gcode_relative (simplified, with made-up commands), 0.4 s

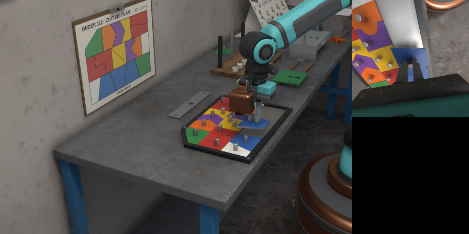R 422 351 838, 0 0 -100, -97 23 0, 13. Base. Camera 187 1612 1465, 33 -84 -44, -94 -35 -4

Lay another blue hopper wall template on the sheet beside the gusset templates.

G91 G1 X-0.6 Y-0.6 Z-6.1 A0.0 B0.0 C0.0 S0.0
